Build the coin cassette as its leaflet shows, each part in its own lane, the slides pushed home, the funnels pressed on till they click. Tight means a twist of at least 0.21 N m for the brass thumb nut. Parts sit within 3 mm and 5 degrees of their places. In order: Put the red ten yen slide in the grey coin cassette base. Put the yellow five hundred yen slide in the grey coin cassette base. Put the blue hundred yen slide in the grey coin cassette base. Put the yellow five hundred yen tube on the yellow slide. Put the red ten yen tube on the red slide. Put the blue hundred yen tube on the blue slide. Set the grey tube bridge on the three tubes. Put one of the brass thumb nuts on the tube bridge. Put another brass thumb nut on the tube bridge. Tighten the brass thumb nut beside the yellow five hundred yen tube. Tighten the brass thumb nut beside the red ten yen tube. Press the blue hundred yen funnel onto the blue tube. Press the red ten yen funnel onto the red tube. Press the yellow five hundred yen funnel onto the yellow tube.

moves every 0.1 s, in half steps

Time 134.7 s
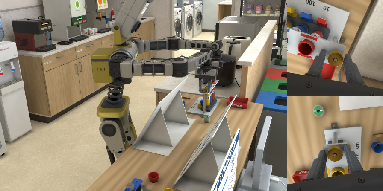C521 R584660673500600500405500531038e541605615 L608660723500600500534500594037e546608759

R500500500500422500500 L501500501501418499500
R500500500500404500500 L501500501501398499500
R500500500500400500500 L500500500500396500500
R500500500500400500500 L499500499499396499500
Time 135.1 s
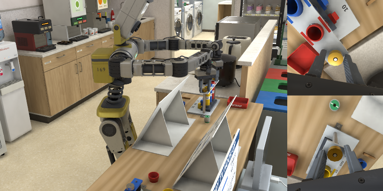C521 R584660673500600500403500476038e541605615 L609660724500600501476499597037e546608759

R500498500500400500500 L500500500499396499500
R500498500500400500500 L499500501500396500500
R500500500500400500500 L499500501500396500500
R500502500500400500500 L500500500500396500500
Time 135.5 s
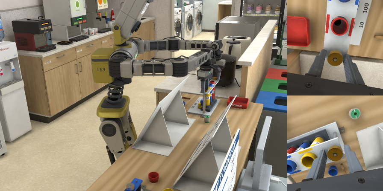C521 R584659673500600500453500412038e541605615 L608660724500600501410500544037e546609759

R500500500500400500500 L500500500500396500500
R500500500500400500500 L501500499499396499500
R500500500500400500500 L500500500499396499500
R500500500501400499500 L500500500500394500500
